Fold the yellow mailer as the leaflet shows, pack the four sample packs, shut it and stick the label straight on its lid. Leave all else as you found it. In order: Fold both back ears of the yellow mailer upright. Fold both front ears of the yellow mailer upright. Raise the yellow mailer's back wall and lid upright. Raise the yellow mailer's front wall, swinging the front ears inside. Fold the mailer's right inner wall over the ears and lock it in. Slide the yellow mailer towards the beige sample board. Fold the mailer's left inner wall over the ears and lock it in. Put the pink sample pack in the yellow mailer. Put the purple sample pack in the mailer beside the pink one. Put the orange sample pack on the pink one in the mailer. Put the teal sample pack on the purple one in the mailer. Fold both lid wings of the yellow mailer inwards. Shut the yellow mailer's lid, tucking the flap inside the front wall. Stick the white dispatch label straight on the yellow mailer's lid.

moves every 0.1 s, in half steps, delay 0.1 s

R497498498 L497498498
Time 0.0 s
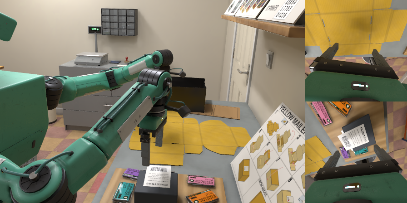C519 R499607427500600499468499405110e446589362 L509608543501600500468500405110e445593599

R497494498 L497494498
R498484499e500486503 L498482499e504488498
R497470500e502472504 L498468499e501472498
R496456499e500458503 L496456499e501460498
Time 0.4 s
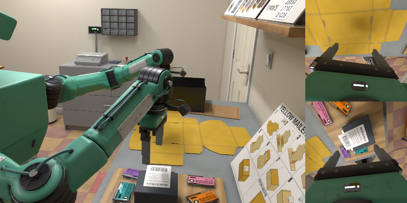C519 R500605427499600499468499405110e446588362 L509606543501600499468500405110e446592599

R496446499e502450504 L496446499e505456496
R497444498e502450504 L498444499e506456495
R498448499e502452504 L498448499e506458495
R498456499e500456503 L497454498e504458498
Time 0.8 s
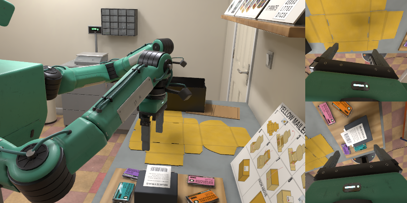C519 R499594427500600499468499405110e446578362 L509595543501600499468500405110e446582598

R497460500e500462503 L496458499e501462498
R496458499e500462503 L496456499e501462498
R496454499e500456503 L497454498e504458498
R497460498e500462503 L498460499e505462496
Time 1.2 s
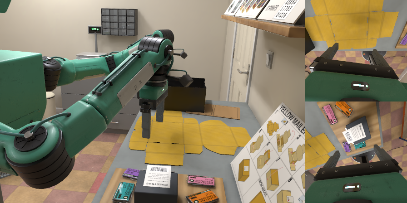C519 R499585428500600499468499405110e446569362 L509586543501600499468500405110e446574598

R497462498e500464503 L498462499e501466498
R498462499e500462503 L498462499e501462498
R498466499e500462500 L497464498e497456500
R496480499 L496478499e500472500
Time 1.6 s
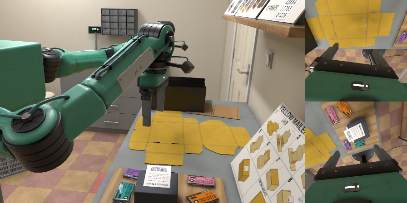C519 R500577427499600499468499405110e446560362 L509578543501600499468500405110e446565598

hold
hold
hold
R497496498
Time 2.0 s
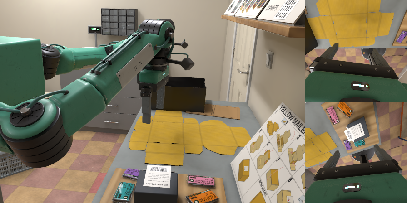C519 R500575428499600499468499405110e446558362 L509577543500600500468500405110e445561599

hold
B500502501
B500509503
B499519506
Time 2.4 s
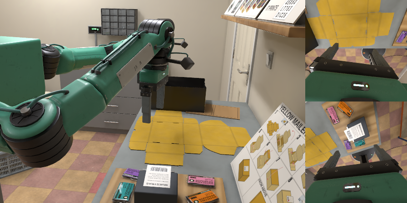C519 R500575428500600499468499405110e446558364 L509576544501600500469500405110e445561601

B499530510
B498540513
B498548516
B498554518
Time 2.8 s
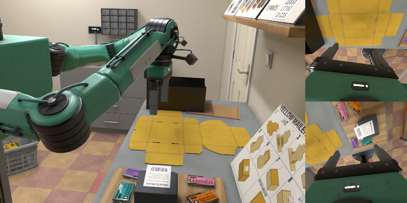C519 R504575446500600499471499404110e452558377 L510576562501600500472500404110e444561613

B497559520
B497561520
B497563520
B497561520
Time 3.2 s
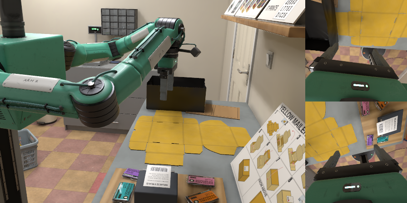C519 R512575480500600499477499403110e463558406 L510577596501600500477500403110e442561642

B497557519
B498553518
B498545515
B498536512
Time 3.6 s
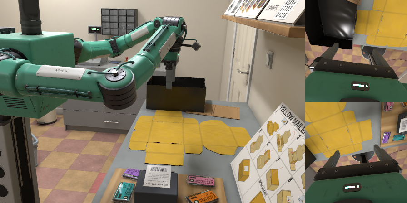C519 R517575512500600499482499402110e472558436 L509577628501600499483500401110e439561670

B499527509
B500517506
hold
hold
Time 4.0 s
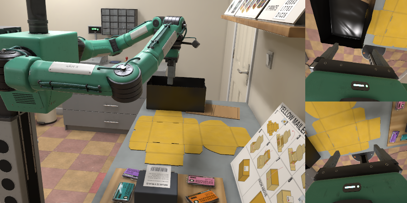C519 R518575525500600499484499401110e476558451 L508577641501600499485499401110e436561684

hold
hold
hold
hold
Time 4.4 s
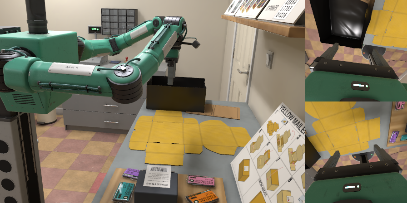C519 R518575524500600499484499401110e476558451 L508576640501600500485500401110e436561685

hold
hold
hold
hold
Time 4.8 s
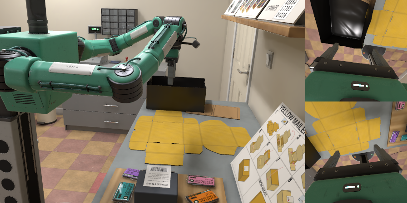C519 R518575525500600499484499401110e476558451 L508576640501600500485500401110e436561685

E496501
E478507
E449517
E414528
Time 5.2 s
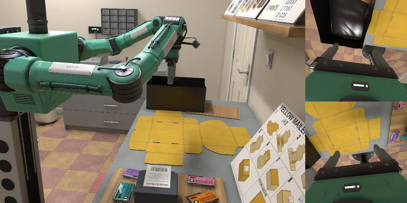C519 R518575525500600499484499401110e476558451 L508577640501600500485500401110e436561685

E385538
E368543
E365545
E376541
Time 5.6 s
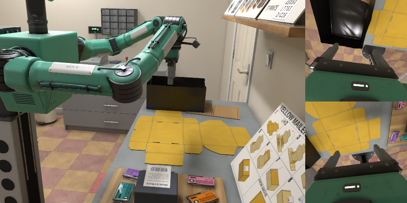C519 R518575525500600499484499401110e476558451 L508577640501600500485500401110e436561685

E401533
E436521
hold
hold
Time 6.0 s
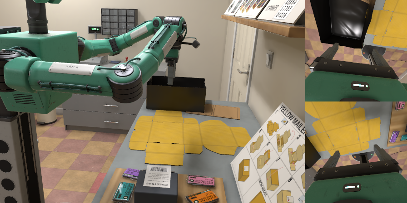C519 R518575525500600499484499401110e476558451 L508576640501600500485500401110e436561685

hold
hold
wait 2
R505526483500500500483e497496478 L524514472500500500488e532506485
R515552467500498500466e491490457 L552532445502498500475e562506470
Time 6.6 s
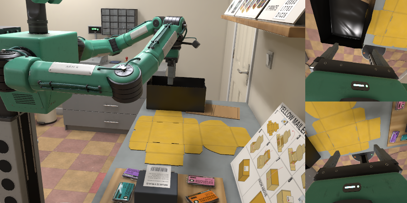C519 R518575525500600499484499401110e476558451 L508577640501600500485500401110e436561685

R522564456e486486452 L566540431e573504462
R520564458502498500475e489484455 L567538433502498500488e571508459
R516562461e486482462 L561538438e566506457
R515562463500498500483e491500467 L561538438502500498488e568500453
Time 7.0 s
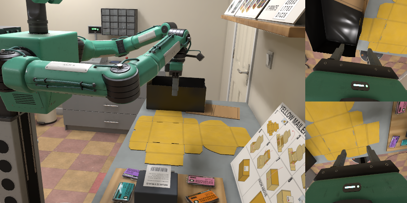C519 R523588517500600499486499401060e474555441 L521584628500600501486501401073e449562677

R517562463500496500500e492520475 L561538438504498497500e563506452
R518564461502496500483 L561542436502498498481
R520564458 L555552439502498500500
R520564460500498498485 L542564447502498500478
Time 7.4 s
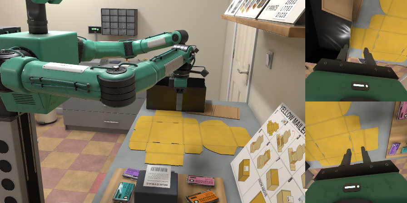C519 R527602510500600500488499401025e472558435 L535593615500600502487502401042e463564667

R518564461 L521580462504498497500
R517562463500498500490 L501590480504498497486
R515562465 L496596488
R515566465e493528491 L504596487502498500495e504534485
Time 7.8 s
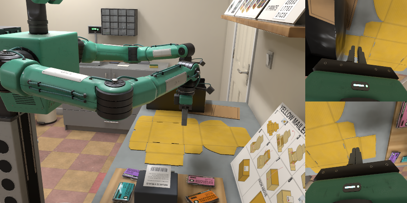C519 R531616501500600499490499401000e470565431 L541610606500600504489504401003e468570661

R517568465 L521594489e514530476
R515562467502500498500 L531582491
R507540481 L519550495
R501512494 L506514497
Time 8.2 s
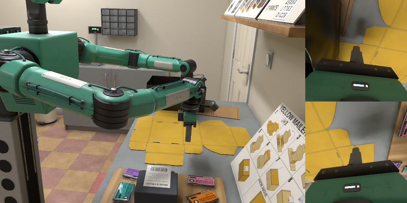C519 R535631494500600500490500401000e468571429 L545631604500600505490505401000e470577657

R496496501
hold
hold
L498498498
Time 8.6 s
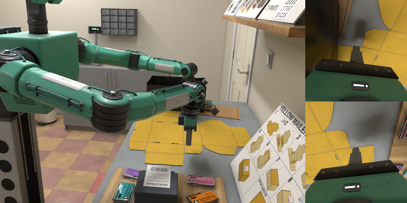C519 R535633494500600500490500401000e468572429 L546633604500600505490505401000e471578656

R497498496
L495496497
L495494497
hold
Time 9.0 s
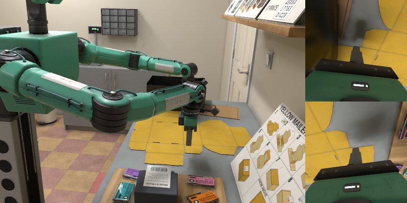C519 R535633493500600500490500401000e468572428 L546633604500600505490505401000e470578656

hold
hold
R517532505500498500500 L516526496496498499500
R532566513 L531554491490498500500
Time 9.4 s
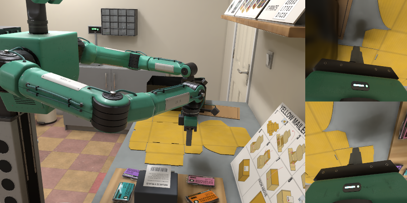C519 R536633493500600500490500401000e468572428 L547633604500600505490505401000e470578656

R528576514 L527562490492498501500
R516560512500498500500 L513548490
R504532514 L500524486500500498500
R496508515e507500521 L495504481
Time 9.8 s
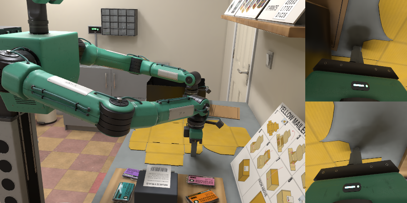C519 R541647496499600500491500400000e470579437 L552644602500600500492500400000e472583652

R497508517
L499502494
hold
hold
R497504509
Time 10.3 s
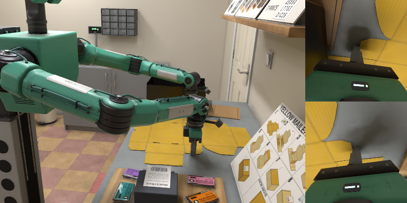C519 R541647497500600499491499400000e470578439 L551644600500600500491500400000e473584651

R499502506 L501502496
R503502493502502500500 L510500486500502500500
R507502481502504500500 L520500475500504500500
R512502470502504500500 L527500464
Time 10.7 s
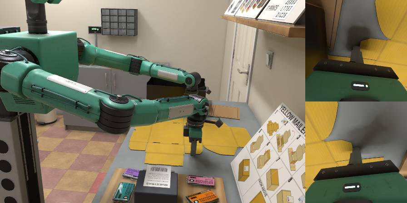C519 R541647497500600499491499400000e471578439 L552644599500600500491500400000e474584650

R511502466502504500500 L528500457500504500500
R511502464502504500500 L528502455500506498500
R511500468500504500500 L526500458
R507500479 L516500471498502498500
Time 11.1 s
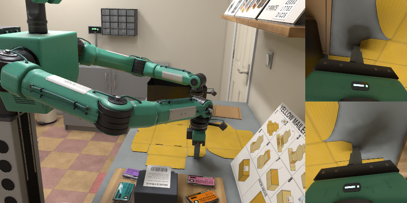C519 R544647491500600500488500401000e470578436 L558644592500600501487501401000e479584642

R501496494502502500500 L506496485
R498488500506500499500 L500488490494502499500
R497478505508500499500 L498478490490500500500
R497470509512500498500 L496468490488500500500
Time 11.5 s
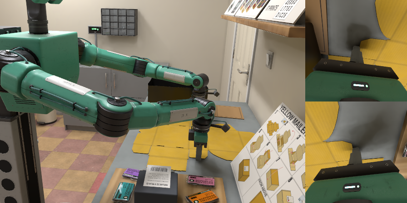C519 R545645488500600502486502401000e469578434 L560643589500600498487498401000e480584640

R496464515514498498500 L494466489486500502500
R499462518516498498500 L495464483484500502500e502488502
R499468518514500498500 L497468482486500500500
R495490497502500498500 L498488502500500498500
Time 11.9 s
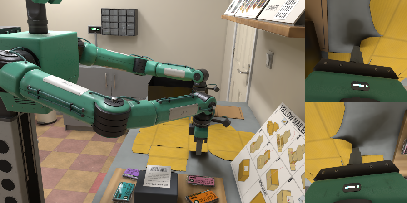C519 R545639490501599510486510401000e468577431 L559637588499599490487489401000e480583642

R494516473488498500500 L502516526514500498500
R496538472482500503500e504502516 L502538528518500497500
R496546490484500502500e511508531 L500546510514500498500
R499530508e511508531 L495532495508500499500
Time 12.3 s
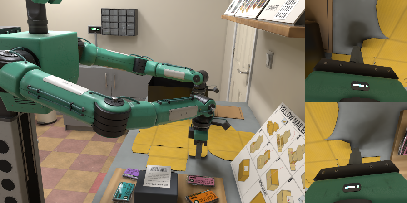C519 R545644486500600502487502401000e468577431 L560642592500600498487498401000e480582642

R499506518 L496508486
R498486514506500499500 L496502486
R500472510512500498500 L496502488
R502458510520500497500
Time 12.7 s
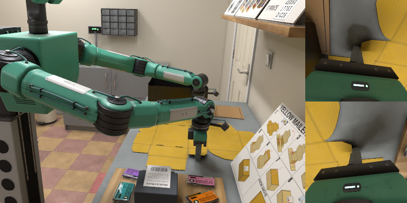C519 R545645490500600502487502401000e469578435 L560644591501600500487500401000e480584640

R501454518526500496500
R502462542528500496500
R506474568526500496500
R508486594524500498500e515510546
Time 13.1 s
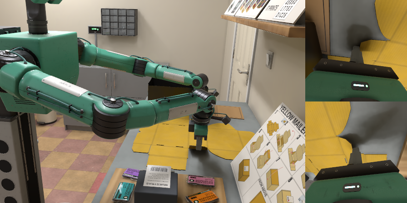C519 R546636495503598520487520403000e468578431 L560644591501600501487501401000e480584640

R512500601522500499500
R511514587516500498500
R507532572510500498500
R503548548 L497502492
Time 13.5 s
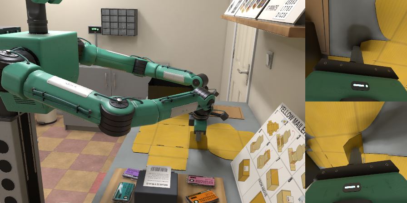C519 R548638515504594533487533406000e470581441 L560644591501600500487500401000e480584640

R500552526 L496502490
R499536508 L496500488
L496496488
L498484486494502501500
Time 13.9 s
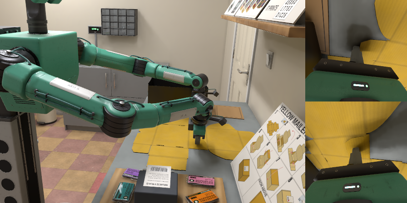C519 R549644520504594534487534407000e471585447 L560644590501600501487501401000e480584640

L498470484486502502500
L497458478478500503500
L495454468474500504500
L492462447472500504500
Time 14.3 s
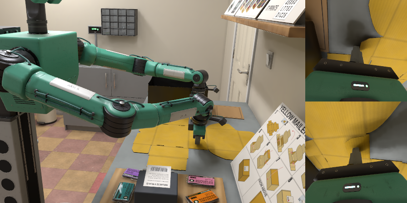C519 R549644520504594534487534407000e471585448 L559638588499600490487490401000e480583641

L490474423474500504500
L486490399474500504500
L486496397476500502500e511518468
L486512409482500501500e511520466
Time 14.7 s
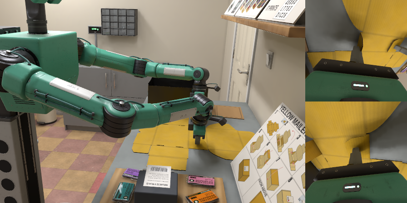C519 R549644520504594534487534407000e471585448 L557633572496596472487472405000e481585638

L488532423490500502500e510524462
L492546449
L496552472
L498536488
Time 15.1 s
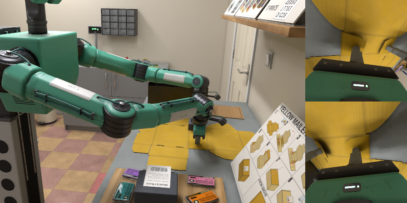C519 R549644520504594534487534407000e471585448 L555641558496594466487466407000e482590632

hold
hold
R497480496 L498484502
R496446486e505470481 L500450512
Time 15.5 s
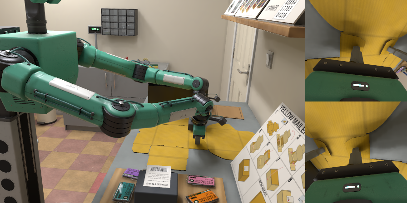C519 R549644520505594533487534407000e471585448 L555642558496594466487466407000e482591631

R492422461494500501500 L504424536506500499500
R479422443488498500500 L496420555512500496500
R445442458488498502500 L459440551512500496500
R414466479488500502500 L423464540512500498500e471484561
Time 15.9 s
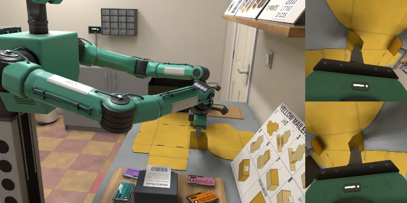C519 R546630512504596528487529405000e471578440 L555628566497596471487471405000e482585636

R398484483486500502500 L405484541514500500500e463490564
R395496478486500502500 L406496547516500500500e459490563
R398510467486500504500 L409510554518500499500
R399518461486500504500 L412516560518500499500
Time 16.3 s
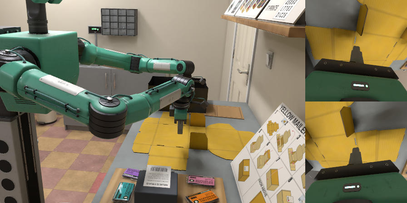C519 R525627508504598519487519403000e466576426 L536625576499598482487482403000e474582651

R401522459486500504500e470502448 L414520562516500500500
R401522459486500504500e470500452 L415520564516500500500
R403522458486500504500e469504454 L415520564518500499500
R400522457486500502500e467504455 L415520564518500499500
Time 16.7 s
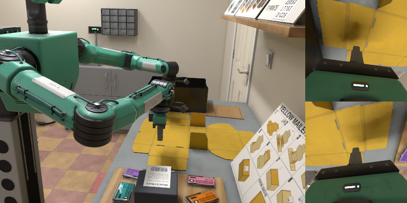C519 R505632500502600509487509401000e459576415 L518630590500600494487494401000e462580664

R400522457486500502500 L414520562518500499500
R407520460488500504500 L420518559516500500500
R442514477492500503500 L451510536510500500500
R478506491 L481502511
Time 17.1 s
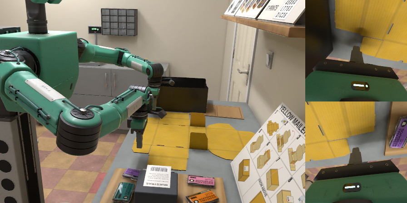C519 R485636492500600501486501401000e452577405 L501634602501600506487506401000e449577675

hold
L502500498500500500500
hold
hold
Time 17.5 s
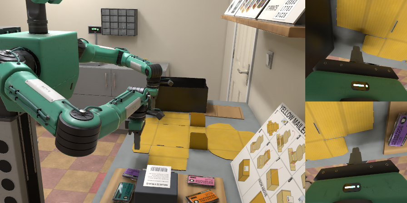C519 R485636491500600500486500401000e451577405 L501634603501600507487507401000e448576676

hold
R496498501 L498498500
hold
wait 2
R506524511 L503524493492502501500
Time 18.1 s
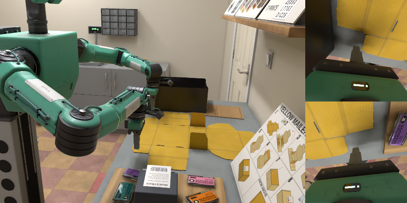C519 R484636492500600500487500401000e451577405 L501634603501600507487507401000e448576676

R514550524 L510550488486502502500
R512556524 L509554491
R504544516 L503542491496500501500
R500524512 L496520484
